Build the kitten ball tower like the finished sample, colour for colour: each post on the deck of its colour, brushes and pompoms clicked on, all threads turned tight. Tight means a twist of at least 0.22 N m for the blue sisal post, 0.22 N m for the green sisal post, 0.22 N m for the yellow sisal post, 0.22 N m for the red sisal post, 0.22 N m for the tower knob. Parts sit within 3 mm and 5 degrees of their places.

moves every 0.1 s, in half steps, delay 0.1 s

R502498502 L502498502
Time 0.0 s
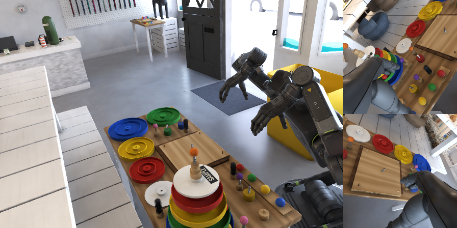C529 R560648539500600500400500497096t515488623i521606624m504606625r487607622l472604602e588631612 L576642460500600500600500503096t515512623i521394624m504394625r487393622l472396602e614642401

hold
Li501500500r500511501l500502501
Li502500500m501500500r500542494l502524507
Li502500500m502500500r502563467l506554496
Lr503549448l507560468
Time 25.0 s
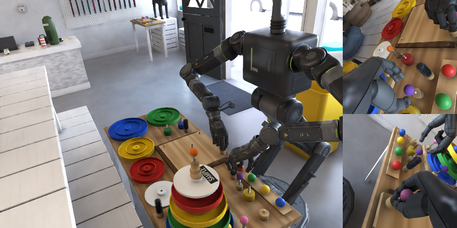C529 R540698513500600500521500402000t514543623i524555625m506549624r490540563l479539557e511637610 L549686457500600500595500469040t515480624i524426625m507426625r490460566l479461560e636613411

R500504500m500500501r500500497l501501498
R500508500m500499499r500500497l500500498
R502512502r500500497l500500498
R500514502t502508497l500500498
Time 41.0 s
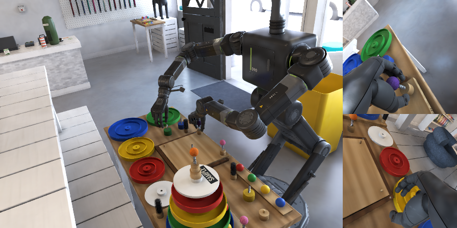C529 R468680552500600499453500412039t515520624i524574626m506574625r490540566l478539560e515613640 L517698561500600500541500409029t516475624i524432625m506432625r490460566l479461559e562643470

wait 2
Lm500501500
Lt499496500i500503500m500504500
hold
Lt500496500i500503500m500504500
Lt500497500i500503500m500504500
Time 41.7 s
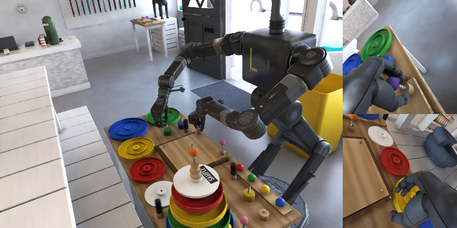C529 R468680552500600499453500412039t515520624i524574626m506574625r490540566l478539560e515613640 L517698561500600500541500409023t515472624i524434625m506435625r490460566l479461559e562643470

Lt500497500i500503500m500504500
Lt500497500i500504500m500504500
Lt500497500i500504500m500504500
Lt500497500i500504500m500504500
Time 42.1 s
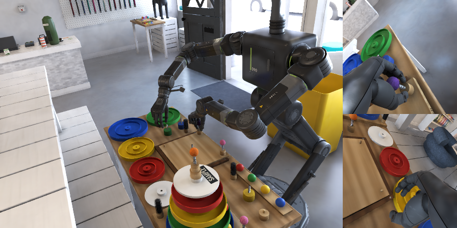C529 R468680552500600499453500412039t515520624i524574626m506574625r490540566l478539560e515613640 L517698561500600500541500409014t515468624i524438625m506440625r490460566l479461559e562643470

Lt500497500i500504500m500504500
Lt500497500i500504500m500504500
Lt500497500i500504500m500504500
Lt500497500i500504500m500505500
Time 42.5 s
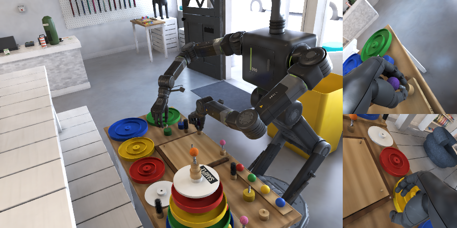C529 R468680552500600499453500412039t515520624i524574626m506574625r490540566l478539560e515613640 L517698561500600500541500409005t515465624i524443625m506445625r490460566l479461559e562643470

Lt500496500i500504500
Lt499500500i500504500m500499500
Lt500497499i500500499m500502498r500500499
Lt500496498i499500499m500504498r500500497l500500498
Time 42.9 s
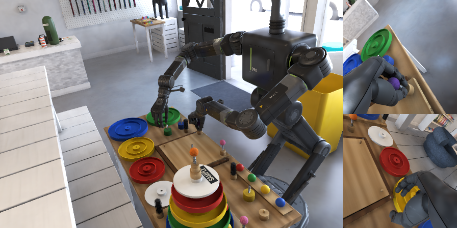C529 R468680552500600499453500412039t515520624i524574626m506574625r490540566l478539560e515613640 L517698561500600500541500409001t515463624i524448625m506446626r490460566l479461559e562643470

L502500498t500495498i499500499
Lt500495498i499502499m500504498r500500497l500500497
L502502498t500494498m500504498r500500497
L504506499t500494498r500500497l501499498
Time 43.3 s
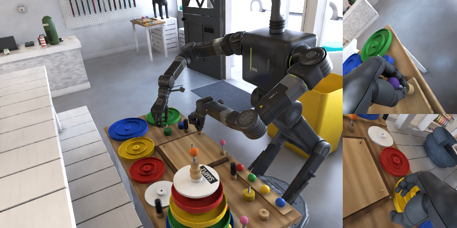C529 R468680552500600499453500412039t515520624i524574626m506574625r490540566l478539560e515613640 L517698561500600500541500409000t516461623i523447624m506448625r491460563l479461557e562643470

L504510499r500500497l501499498
L504514497t500493498i500502499r500500497l500499498
L504518497t500491497i500503499m500505498l500500498
L504520497t500490497r499499498l500500498
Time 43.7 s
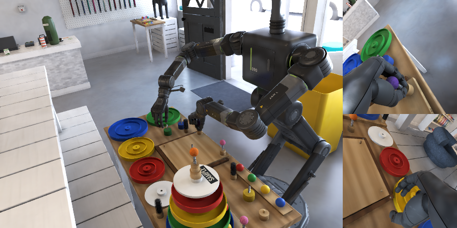C529 R469680552500600499453499412039t515520624i524574626m506574625r490540566l478539560e515613640 L517699561500600501541501409000t516461623i523448624m506448624r491460559l479460554e563643471

L504524497m499505498l500499498
L504530497r500499498
L504534497r500499499l500499499
L503538495
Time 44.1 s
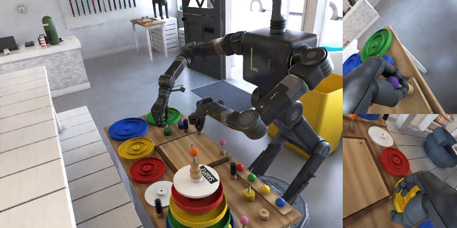C529 R469680552500600499453499412039t515520624i524574626m506574625r490540566l478539560e515613640 L517699562500600501541501409000t516460623i523449624m506450624r490459557l479459552e563643471

L504542497r500499499
L498500500500500500500
hold
Li499503499r499498499l500500499
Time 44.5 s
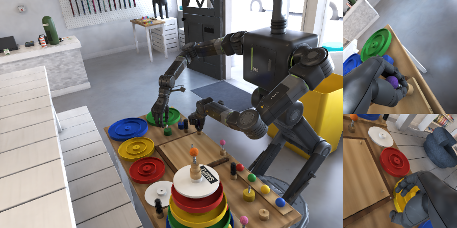C529 R469681552500600499453500412039t515520624i524574626m506574625r490540566l478539560e515613640 L517699561500600500540500408000t516460623i524448624m506449624r490458556l478458551e562643471

R502496498
hold
hold
L502498500
